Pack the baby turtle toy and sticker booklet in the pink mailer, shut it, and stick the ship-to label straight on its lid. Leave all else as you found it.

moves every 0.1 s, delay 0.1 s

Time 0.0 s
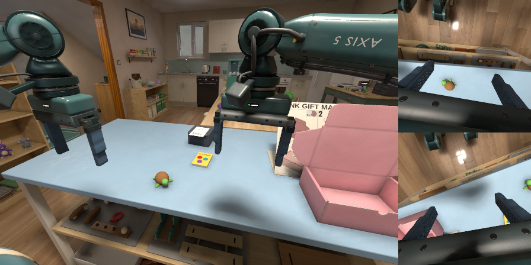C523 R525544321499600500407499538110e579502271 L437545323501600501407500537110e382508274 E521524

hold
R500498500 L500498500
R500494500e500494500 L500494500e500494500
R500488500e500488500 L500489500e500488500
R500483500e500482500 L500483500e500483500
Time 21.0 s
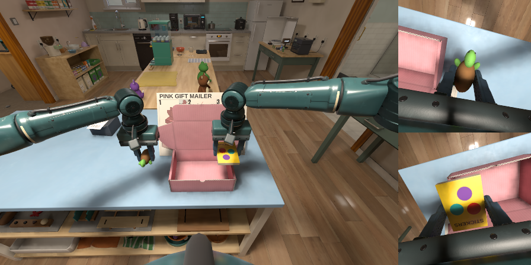C538 R524600347500600502400500501070e585527305 L455603344500600501400500500032e395546297 E500539

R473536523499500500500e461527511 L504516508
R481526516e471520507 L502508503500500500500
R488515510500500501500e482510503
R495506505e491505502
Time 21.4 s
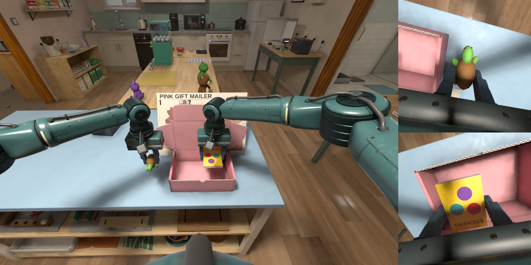C538 R514615356501600500400501501070e568539310 L457611348500600500400500501032e399550299 E500539

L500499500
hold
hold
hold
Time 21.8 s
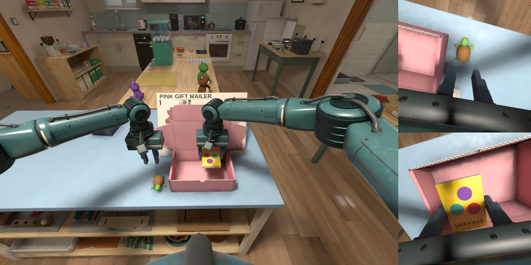C538 R512617357500600500400500501070e566540311 L457611348500600500400500501028e399550299 E500539

R500505500 L500504500500499500540
R501512500 L500509500500498500500
R501523500 L501517499500496500500
R502532501 L501524499500494500500
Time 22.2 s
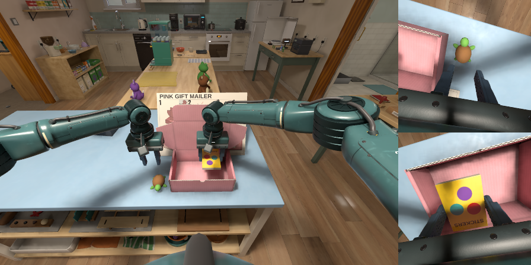C538 R512620357500600500400500501070e566541311 L457614348500600501400500499043e399551299 E500539

R501539500 L501530498499493500500
R501541501 L501533499499493500500
R500535500500499500500e489519498 L501532499500494500500
R500526500 L500531499501496500500
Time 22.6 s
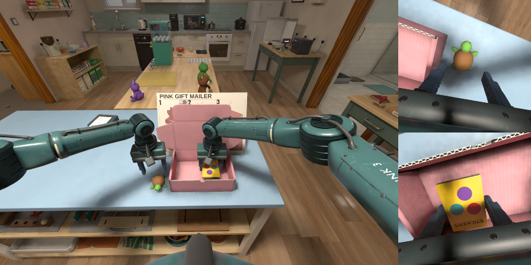C538 R513634358500600500400500501070e563551310 L457624348500600499400500490068e401556299 E500539

R500516500 L500529499
R500509500 L500527499500499500500
L500523500
L500520500
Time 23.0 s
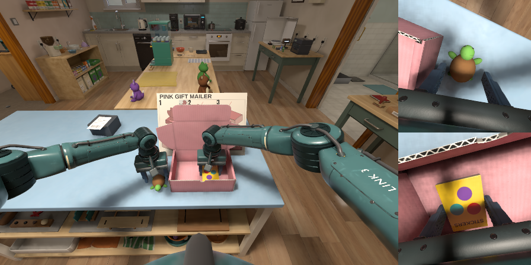C538 R513643358500600500400500500070e560556310 L457638348500600500401500486068e403562298 E500539

R500500500 L500514500
R500500500 L500509500
hold
hold
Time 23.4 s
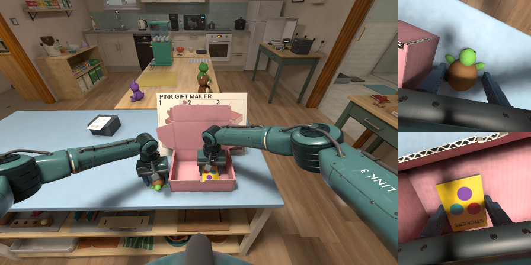C538 R513643358500600500400500500070e560556310 L457643348500600500401500486068e405565298 E500539

hold
R500500500500500500513 L500501500500500500460
L500501500500500500460
L500501500500500500460
L501501500500500500468
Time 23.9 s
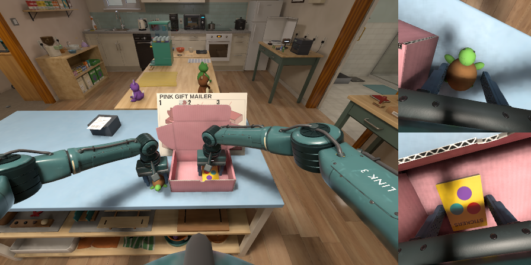C538 R513643358500600500400500500083e560556310 L457643348500600500401500486059e405565298 E500539

Le501498502
hold
R500497500 L501498499
R500491500 L501494499
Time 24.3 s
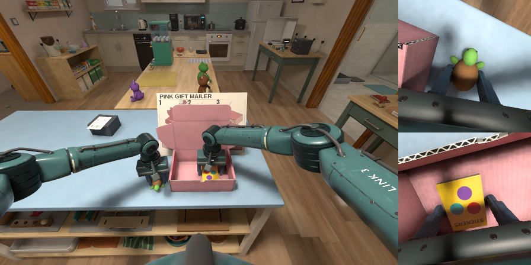C538 R513643358500600500400500500083e560556310 L457643348499600500401499486042e405565298 E500539

R500479500 L500483501500501499500
R500466500 L501471501
R502456501500499500500e512472503 L503460501500502500500
R505451501500496500500e515467501 L505453501500503500500
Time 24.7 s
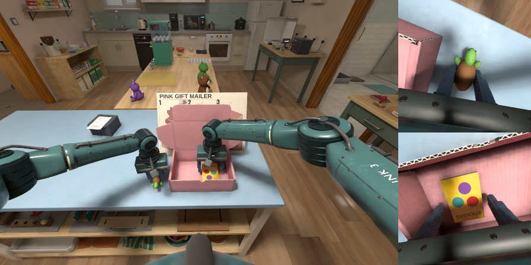C538 R513634357500600500400500500083e563551310 L458637348501600500401501487032e403562298 E500539

R509453501501491501500 L513453503499504500500
R515460502502485502500 L524461507499505500495
R520467504502479502500 L537475512500506500500e529488518
R524471505502475503500 L548488516500505500500e542493521
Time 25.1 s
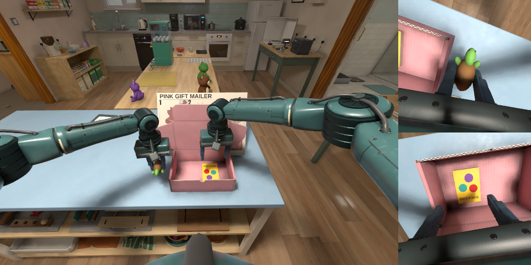C538 R517615358498600502401499487083e572539310 L463618349500600500400500492031e405554301 E500539

R525473504503474503500 L551496517500504500500e549497520
R526475504503474503500 L549500516500503500500
R526474505503474503500 L539501513500502500500
R526474505503473503500 L527502509
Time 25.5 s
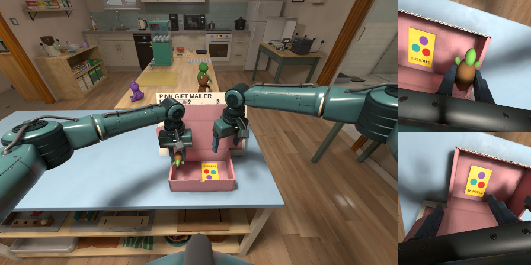C538 R527603360493600505412496452083e583534306 L483615356499600499400499498031e424553309 E500539

R525474504503473503500 L514501505501501499500
R525474504503473503500e520492489 L505500502
R524475506503473503500e515492491
R521478509503473503500
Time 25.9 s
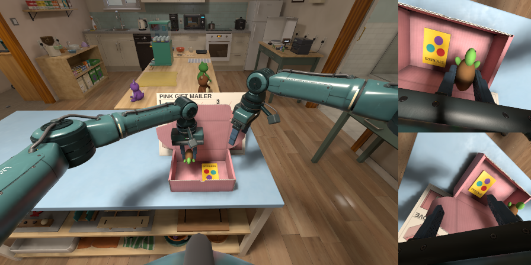C538 R538592361486599505438495422083e593531302 L491615358500600500400500500031e432553310 E500539

R516484514503474503500
R510491521503474503500
R504497526503475503500
R500500527502477503500
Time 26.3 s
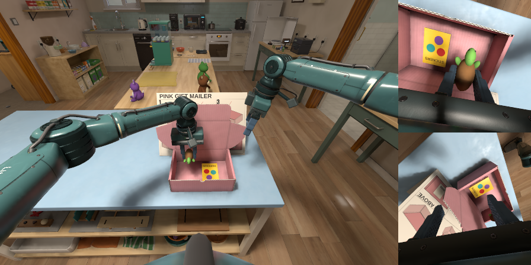C538 R545585367480598503472497404083e594531301 L491615358500600500400500500031e432553311 E500539

R499501522502482502500
R499502515502488501500
R500501508502494500500
R500500503
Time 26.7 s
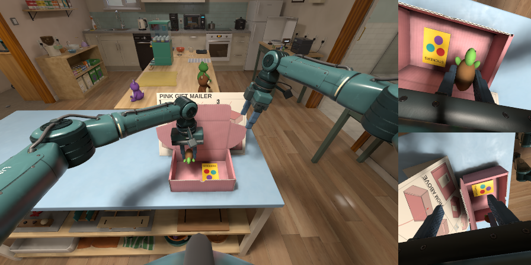C538 R545585376476597500497499400083e584533306 L491615358500600500400500500031e432553310 E500539

hold
R500500501500500500500
hold
hold
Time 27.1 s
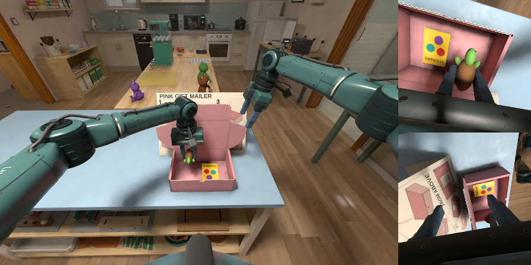C538 R545585377476597500500500400083e583534307 L491615358500600500400500500031e432553310 E500539

hold
L500505500
L500512500
L500524499
L500534499
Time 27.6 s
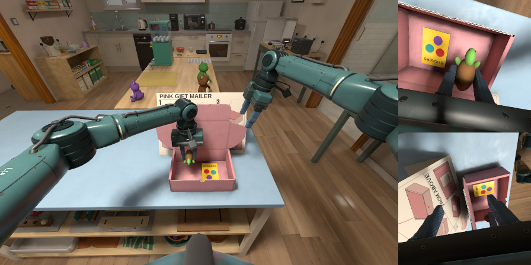C538 R545585377476597500500500400083e583534307 L491616358500600500400500500031e432554310 E500539

L500541499
L499542499500499500500
L499537499e509515496
L500528499
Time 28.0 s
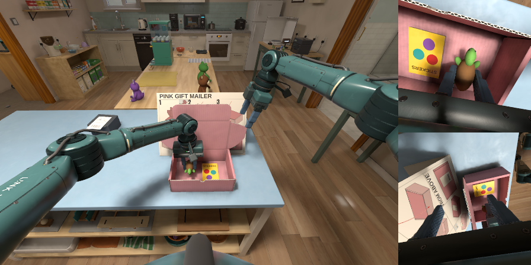C538 R545585377476597500500500400083e583534307 L490633358500600500400500500031e435562308 E500539

L500516500500500500500
L500509500
L500503501
L500501500
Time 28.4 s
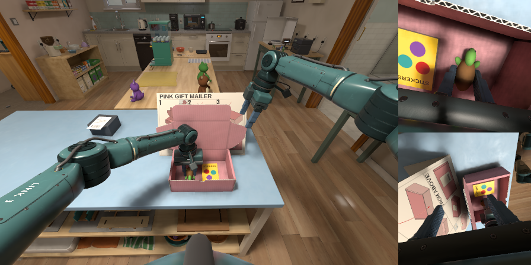C538 R545586377476597500500500400083e583534307 L490642358500600499400500500031e438566307 E500539

hold
hold
L500500500500500500535
hold
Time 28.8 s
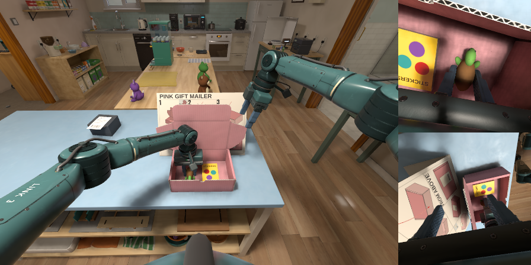C538 R545586377476597500500500400083e583534307 L490642358500600500400500500031e438566307 E500539

hold
hold
hold
hold
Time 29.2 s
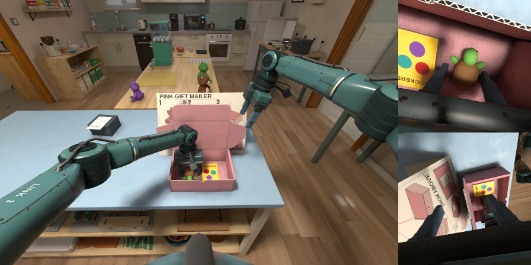C538 R545585377476597500500500400083e583534307 L491642358500600500400500500065e438566307 E500539

L500499500
L500494500
L500486501
L500473501
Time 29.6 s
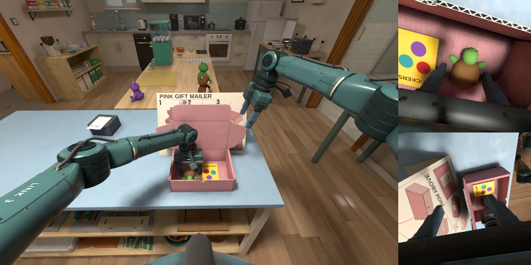C538 R545586377476597500500500400083e583534307 L491640358500600500400500500066e438566307 E500539

L499461501500501500500
L497454501501503499500
L493453501502506498500e478476503
L487460502504510496500e471478500
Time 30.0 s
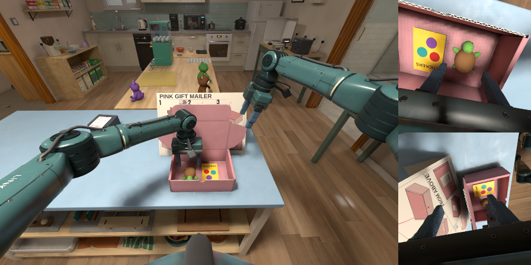C538 R545586377476597500500500400083e583534307 L490624358501600501400501502066e433559309 E500539

L481469504506515494500
L476477505508519492500
L472481505510521491500
L471483505510522490500
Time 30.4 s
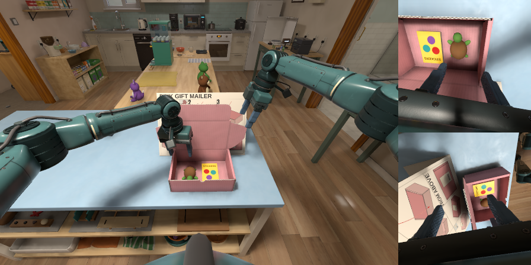C538 R545585377476597500500500400083e583534307 L483612359509599507403507522066e419552308 E500539

L472484504510522491500
L472484504510522491500
L472484504510522491500
L471483504509523491500e471499479
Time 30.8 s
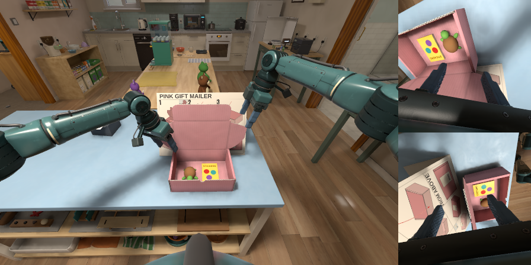C538 R545585377476597500500500400083e583534307 L469605361528595516419515557066e402552300 E500539

L472483503509523491500e475497481
L472483503510523490500
L473484504510523490500
L477486508510522491500
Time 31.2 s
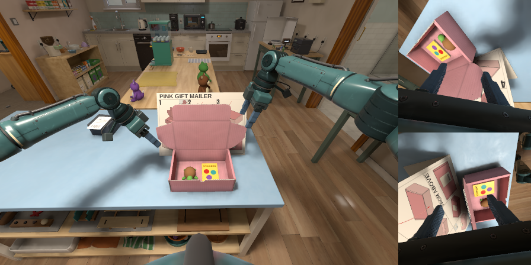C538 R545585377476597500500500400083e583534307 L458597363546587515445515582066e391552292 E500539

L483489512510522491500
L490494518510523491500
L495498523510523491500
L499500524509520492500
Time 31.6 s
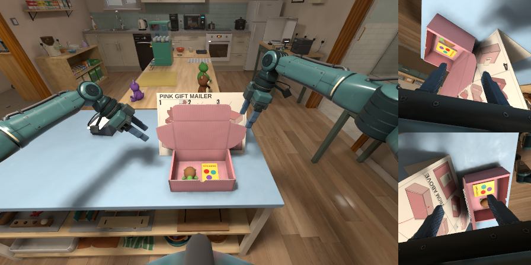C538 R545585377476597500500500400083e583534307 L451594369561579508476509597066e391554292 E500539

L501501521508517493500
L502501515506512495500
L501501510504507497500
hold
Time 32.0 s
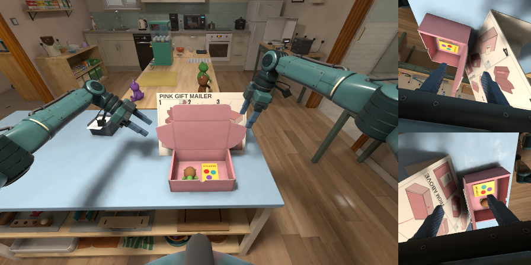C538 R545585377476597500500500400083e583534307 L452594376569572500499501600066e403555300 E500539

hold
L500500500500500500500
hold
hold
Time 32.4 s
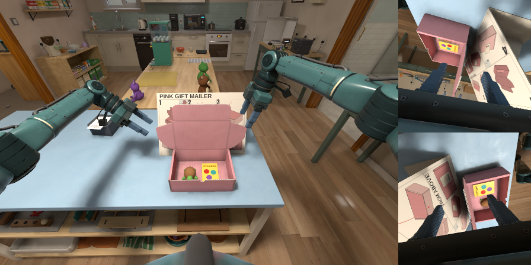C538 R545585377476597500500500400083e583534307 L452594377569572500500500600066e406555302 E500539

R499504499500500500460 L503503500500500500470
R498509499500500500460 L507507500
R497517499500500500460 L513513501
R495522499500500500467e499507501 L517517501
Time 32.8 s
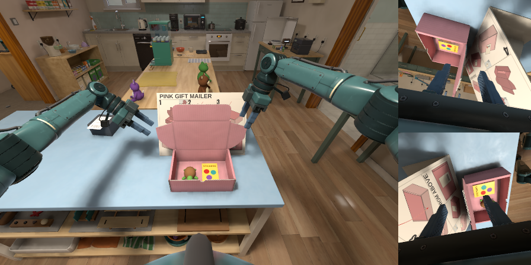C538 R545588377476597500500500400064e583535307 L454595377570572500500500600048e406556302 E500539

R494524499 L518518501
R494522500 L516516501500499500500
R496517500 L512513500
R497510500 L507507500
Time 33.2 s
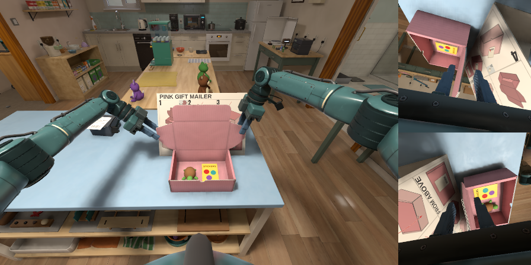C538 R543597377476597500500500400036e582539307 L460602377570572500500500600036e410559303 E500539

L503503500
hold
hold
hold
R501500500500500500464 L500500500500500500464
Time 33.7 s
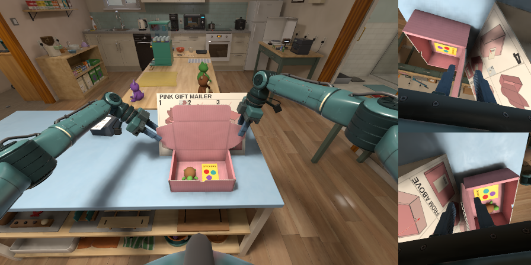C538 R542599377476597500500500400036e582540307 L462604377570572500500500600036e411561303 E500539

hold
hold
hold
hold
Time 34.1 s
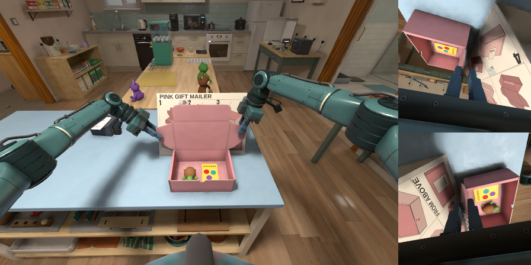C538 R542599377476597500500500400013e582540307 L462604377570572500500500600014e411561303 E500539

hold
hold
hold
R499500499500502500500 L500500499499498500500
R499500498500505500500 L500500498499495501500
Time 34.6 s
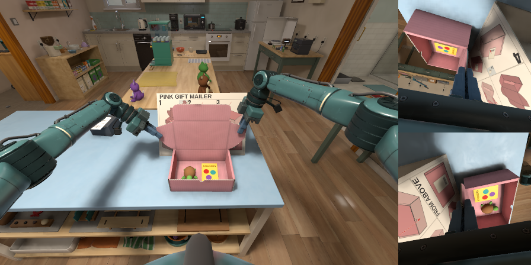C538 R542599377476597500500500400002e582540307 L462604377570572501500499600002e411561303 E500539

R499500496500510500500 L500499495499489501500e476502487
R498500494501517500500 L501499492499483501500e466502479
R498500492501522500500 L501499489499478501500
R498500491501524500500 L503500488498476501500
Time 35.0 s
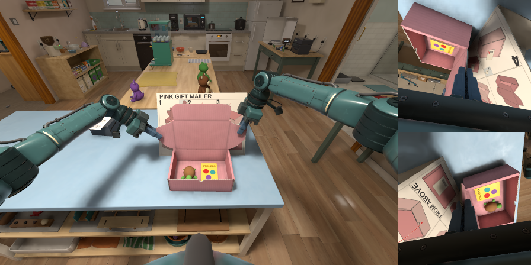C538 R542599375476597503485500401002e586539306 L462604376569572511485499599002e401562297 E500539

R497500491500525500500 L504500489498475501500
R497500492500526500500e511490494 L505501489498475501500e486497490
R496500492500526500500e509489495 L506501490498474501500e485491489
R495500493501526500500e506491496 L507501490498474501500e489488494
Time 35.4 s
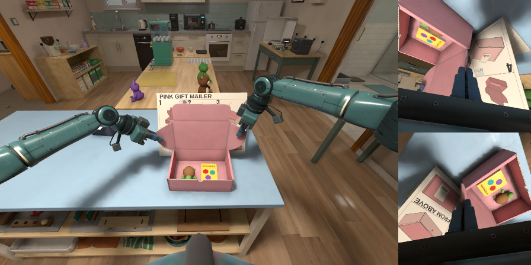C538 R541599372479597510455500410002e592537303 L463604372562572532455499589002e389561288 E500539

R494500493501526500500e504494497 L507502491497474501500e495493498
R494500494500526501500e501493499 L508501492497475501500
R493501495501526501500 L508502493498474501500
R492501495502526500500 L509503493499474500500
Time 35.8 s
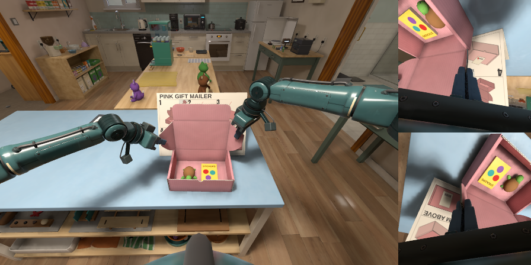C538 R538599368485597518423500437002e593533302 L467603367544572554423499564002e387558286 E500539

R492501495502526501500 L509503495499474500500
R492501495502525501500 L509503495499474500500
R491501496502525501500 L510504496500474499500
R491502496503526501500 L510505496502474499500
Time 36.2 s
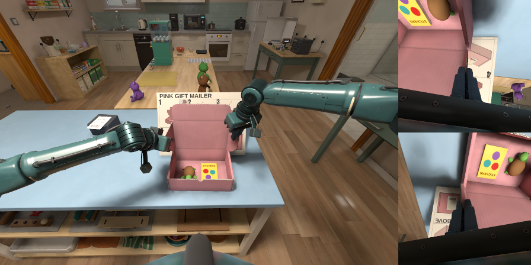C538 R534599366492597525405501469002e592531302 L471603364521570568405498531002e393564290 E500539

R492503494505524502500 L509506495504476499500
R493504492507522502500e497495501 L508508494506478498500
R495507489511517502500e501495499 L505511492510483499500
R498511486516510502500 L501515490515490500500
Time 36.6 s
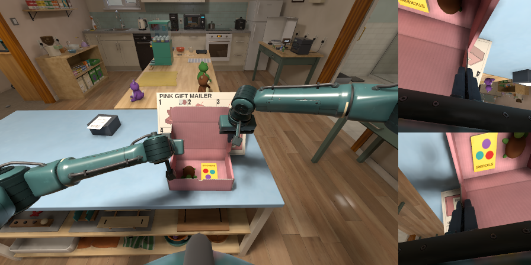C538 R531600364500594534400500502002e589529303 L476604362498564577400500498002e405572295 E500539

R500514483520504501500 L498518488519495500500
R502517483521502501500 L497519488521498501500
R502515485518500501500 L496518490518499502500
R502511489513500501500 L496514493512499502500e501510492
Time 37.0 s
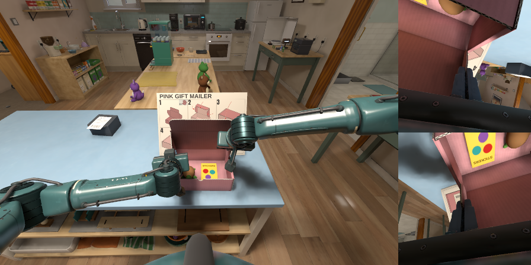C538 R530605358503580560401496510003e593532302 L477609357494540592401505491002e407581290 E500539

R501507494507500501500 L496509496506498501500
R501504497 L496506499502498501500
hold
hold
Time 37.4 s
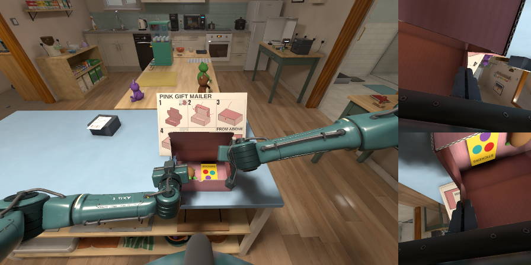C538 R530608355502571570400495508003e594536302 L477613355494527596400506493002e407584288 E500539

R500500500500500500500
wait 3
R500500500500500501540
R500500500500500501540
R500500500500500500540
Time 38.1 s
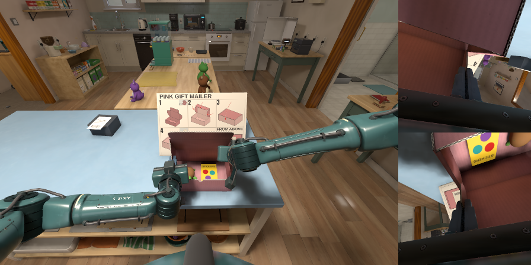C538 R530608355502571570400496508007e594536302 L477613355494527596400505492002e407584288 E500539

R500500500500500500540
R500500500500500500536
hold
hold
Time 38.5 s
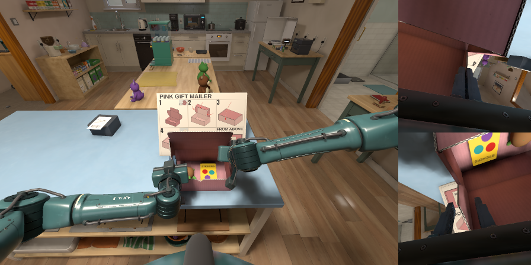C538 R530608355502571570400495508043e594536302 L477613355493527596400505492002e407584288 E500539

hold
hold
R500496495499501501500
R501489489498501501500
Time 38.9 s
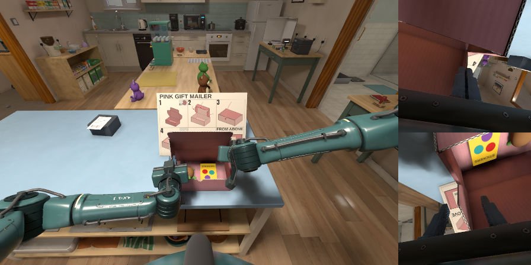C538 R530608355502571570400495508061e594536302 L477613355493527596400505492002e407584288 E500539

R503479483498497498500
R506471479497492495500e516475488
R511469483495484492500e522469481
R515472491493478489500e525468476
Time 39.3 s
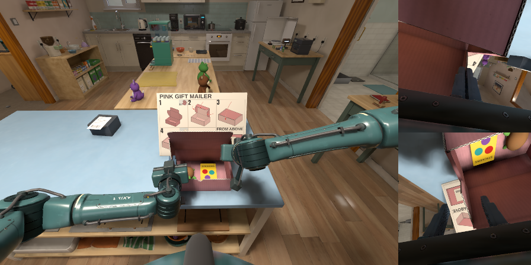C538 R531600348501573568400498503061e598530299 L477612355493527596401506492002e407584288 E500539

R517474497492474487500
R518475498491472486500
R516475501491472485500
R512475504491472485500
